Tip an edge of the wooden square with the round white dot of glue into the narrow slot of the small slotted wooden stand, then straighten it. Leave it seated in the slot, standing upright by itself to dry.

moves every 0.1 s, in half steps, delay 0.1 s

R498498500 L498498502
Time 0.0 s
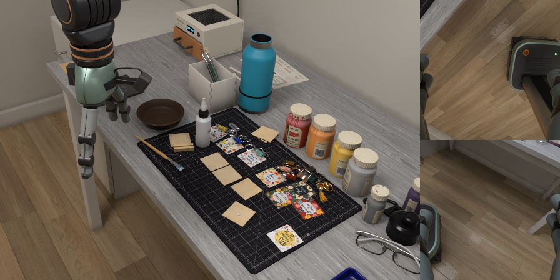C538 R434633212546546576589476461126t500425646i512574647m488574647e341573196 L460614400500600500480500402126t500575645i512426647m488426647e404527448

hold
hold
L498498500
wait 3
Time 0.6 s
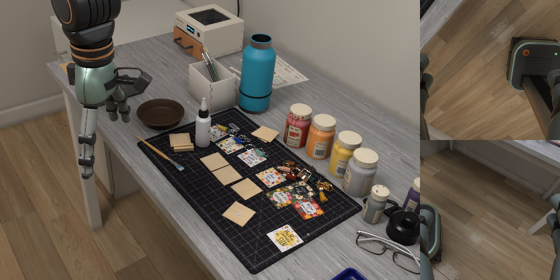C538 R434633212546546576589476461126t500425646i512574647m488574647e341573196 L460614400500600500480500402126t500575645i512426647m488426647e404527448

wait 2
L500498502t500499500i500501500m500501500
L513500507498504498500t500491500i500509500m500509500e484540499
L530502513497508493500t500488500i500512500m500512500e475576495
L544504513495510493500t500489500i500511500m500511500
L550506513495510493500t500491500i500511500m500511500
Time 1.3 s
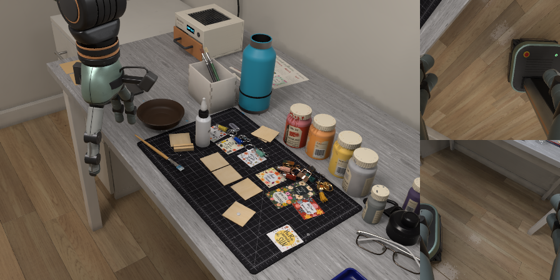C538 R434633212546546576589476461126t500425646i512574647m488574647e341573196 L464615401502600499477499403117t500568646i512434647m488434647e401536448

L557508512497512493500t500493500i500511500m500511500
L570508515499516496500t500494500i500511500m500511500
L585510514500518498500t500494500i500511500m500511500
L589512513502518500500t500494499i500511497m500511497
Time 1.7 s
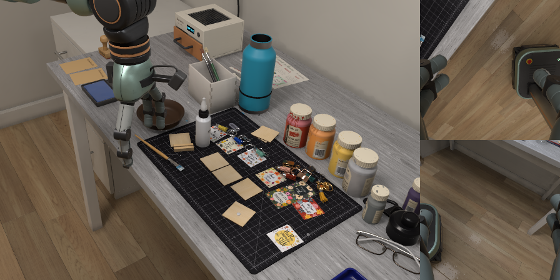C538 R434633212546546576589476461126t500425646i512574647m488574647e341573196 L480617404505600495466497406092t500557646i512448647m488448647e404567433

L592514511502518500500t500493499i500511493m500511493
L594512512504518501500t500492500i500512488m500512488
L591510513506518501500t500491498i500505493m500505493
L589508513506518501500t500491494i500504493m500504493
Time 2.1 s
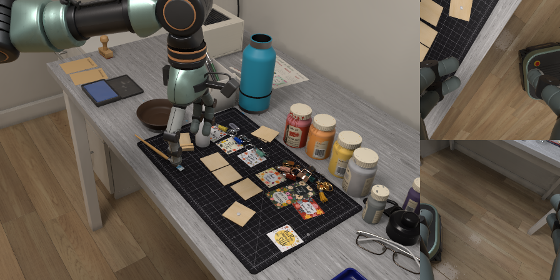C538 R435633212546546576589476461126t500425646i512574647m488574647e341573196 L500620406503600495454497411068t500549645i512463638m488463638e423576413

L590508511506518501500t500491491i500502496m500502496
R498498502 L578508510506516501500t500495494
L561506511506514499500t500496494
L541502511506510499500t500497495
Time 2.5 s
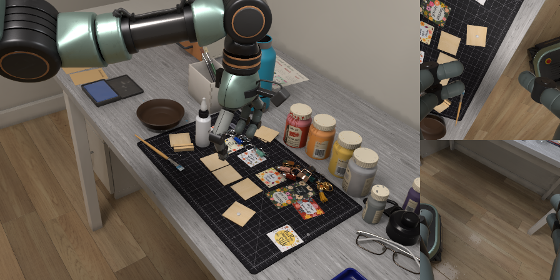C538 R434633212546546576589476461126t500425646i512574647m488574647e341573196 L517622408500600497443497418056t500539638i512466634m488466634e438571402

L525500507504506499500t500497499i500501500m500501500
L511498504t500496501i500504499m500504499
Lt500500499i500500501m500500501
Lt500500497i500499500m500499500
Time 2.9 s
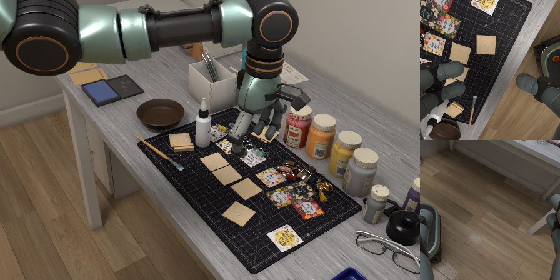C538 R434633212546546576589476461126t500425646i512574647m488574647e341573196 L523623409499600499439499421051t500535635i512467633m488467633e445565397

hold
hold
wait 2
L495496503
hold
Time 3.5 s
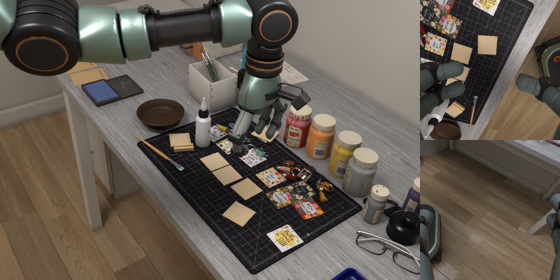C538 R434633212546546576589476461126t500425646i512574647m488574647e341573196 L523623409500600499439499421052t500535632i512466633m488466633e445566398

hold
hold
R498502500 L498502500
R498510500e502514500 L498510500e500512498
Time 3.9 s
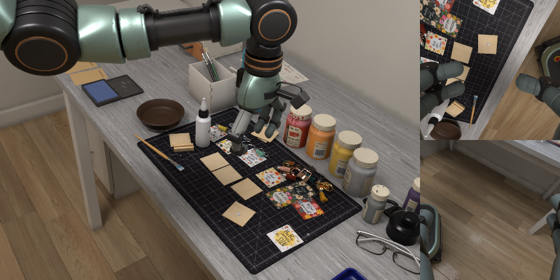C538 R434633212546546576589476461126t500425646i512574647m488574647e341573196 L523622409500600499439499421052t500535632i512466633m488466633e444566398

R498520502e500526500 L498520500e500526498
R498532502e500536500 L498532502e500536498
R498542502e503546503 L498542502e500540498
R500552500e507554508 L498552500e501542496
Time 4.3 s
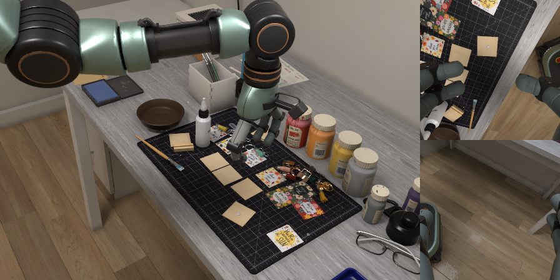C538 R434640212546546576589476461126t500425646i512574647m488574647e341577196 L523629409500600499439499421052t500535632i512466633m488466633e444571398

R500548500e507550508 L498550500e501542496
R498544502e503546503 L498544500e501542496
R498538502e500542500 L498538502e500540498
R498538500e502542500 L498538502e502540498
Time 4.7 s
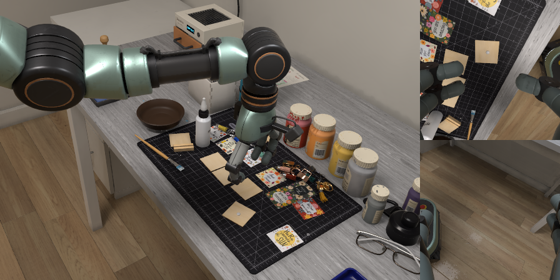C538 R434652212546546576589476461126t500425646i512574647m488574647e341591197 L523641409500600499439499421052t500535632i512466633m488466633e444583397

R498538500e502542500 L498538502e500540498
R498540502e502542500 L498538500e500540498
R498542502e502544502 L498542500e500540498
R498540500e502544502 L498540502e500540498
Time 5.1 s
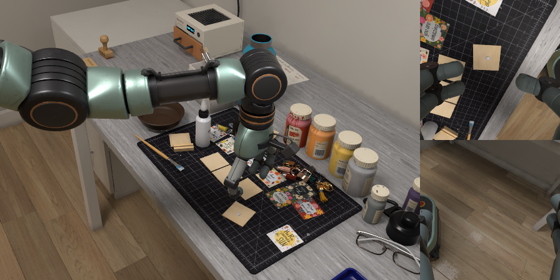C538 R434661212546546576589476461126t500425646i512574647m488574647e341600197 L523650409500600499439499421052t500535632i512466633m488466633e444592397

R500538500e502544500 L498538502e502540498
R500538502e502544500 L498538502e502542498
R498540502e502544500 L498540500e500542498
R498536500e500540498 L498536500e500540498
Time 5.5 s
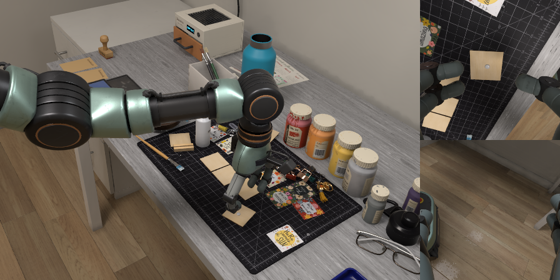C538 R434670212546546576589476461126t500425646i512574647m488574647e341609197 L523659409500600499439499421052t500535632i512466633m488466633e444601397

R498528500e497534493 L498528500e502540500
R498518502e497524495 L498518502e502528500
R498506502
hold
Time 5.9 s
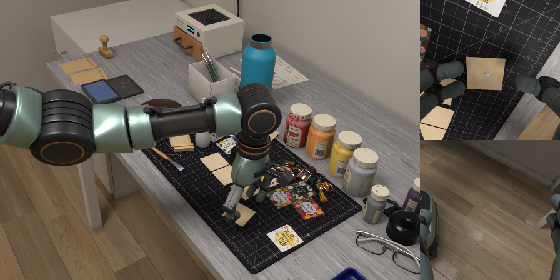C538 R434674212546546576589476461126t500425646i512574647m488574647e341614196 L523663409500600499439499421052t500535632i512466633m488466633e444607398

hold
hold
hold
L498510508
L499522514
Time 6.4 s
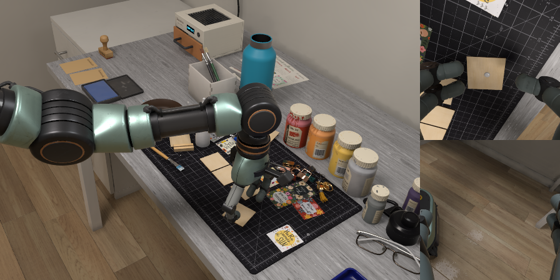C538 R434674212546546576589476461126t500425646i512574647m488574647e341614196 L523664409500600499439499421052t500535632i512466633m488466633e444607398

L498528512
L499526506
L498522502
L498516500
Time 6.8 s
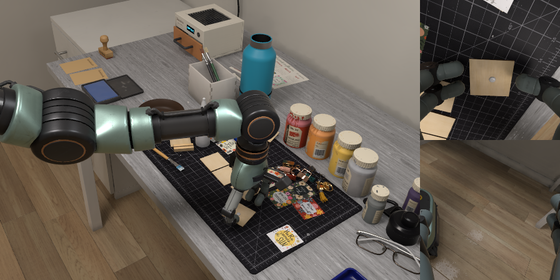C538 R434674212546546576589476461126t500425646i512574647m488574647e341614196 L523669411500600499439499421052t500535632i512466633m488466633e445606397

L498514500
L498510500
hold
hold
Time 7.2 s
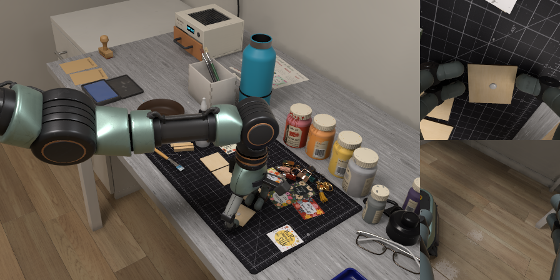C538 R434674212546546576589476461126t500425646i512574647m488574647e341614196 L523672411500600500439500421052t500535632i512466633m488466633e445606397

L498506502500500500500i500500501m500500501
hold
Lt500496498i500504498m500504498
Lt500494498i500505498m500505498
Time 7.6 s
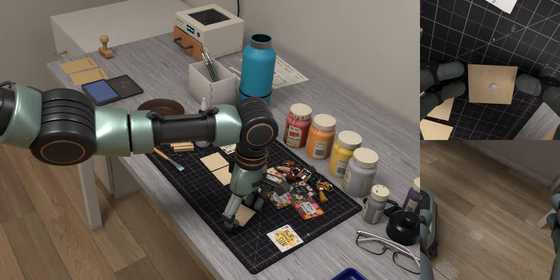C538 R434675212546546576589476461126t500425646i512574647m488574647e341614196 L523672411500600500439500421051t500535631i512467633m488467633e445606397

hold
Li500504499m500504499
Lt500503502i500501500m500501500
L496502499t500501501i500502499m500502499
Lt500499500i500503499m500502499
Lm500503499
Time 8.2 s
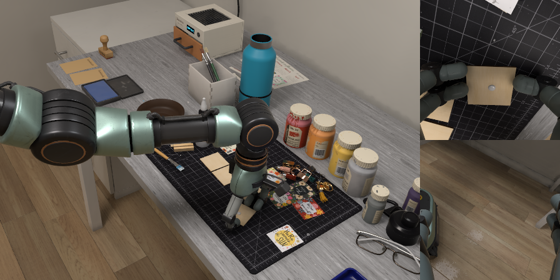C538 R434675212546546576589476461126t500425646i512574647m488574647e341614196 L523672411500600500439500421044t500532630i512471630m488471630e445606397

Lt500498499m500502500
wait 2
L499490504498498498500
L500478508497498495500
L505458515493496492500
L506442520490494488500t500496499i500503500m500503500
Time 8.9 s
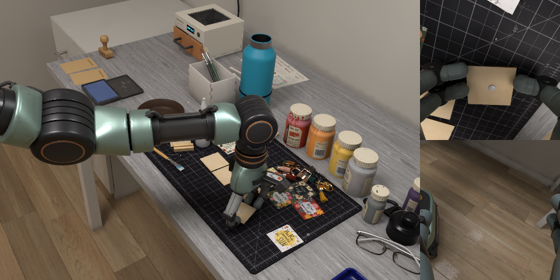C538 R435675212546546576589476461126t500425646i512574647m488574647e341614196 L524670412502600499440500420043t500532630i512471630m488471630e444607398

L506424530486492481500m500503499
L500418539481492473500t500495498i500504499m500504499
L492430545480494469500t500494497i500506498m500506498
L487456540482496470500
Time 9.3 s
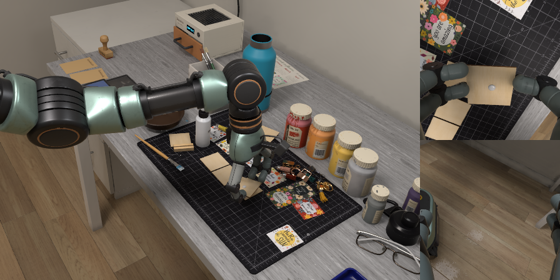C538 R434675212546546576589476461126t500425646i512574647m488574647e341614196 L526655418516598489444500417043t500532630i512471631m488471631e438607409

L491478525488498479500
Li500506499
L498498498
hold
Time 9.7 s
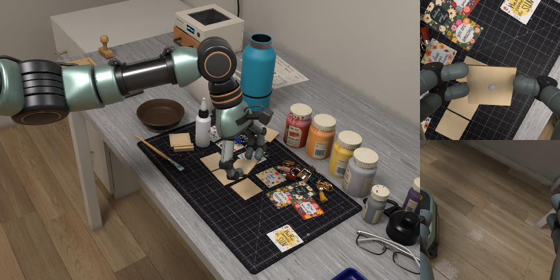C538 R434674212546546576589476461126t500425646i512574647m488574647e341614196 L524650423531593482446502416043t500532630i512471631m488471631e429606421

hold
L496502509495500493500
L494508517489498483500
L492508521487494475500
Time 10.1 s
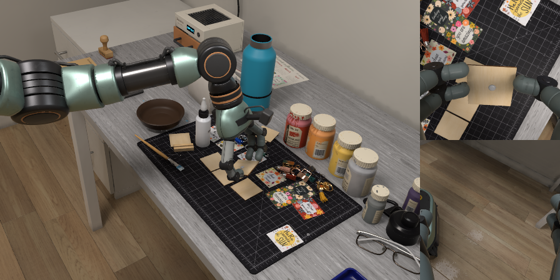C538 R434675212546546576589476461126t500425646i512574647m488574647e341614196 L524650424533593481446501416043t500532630i512472631m488472631e427606422

L491502523484492468500
L489496522485490466500
L490494520484488468500
L490496518486486468500
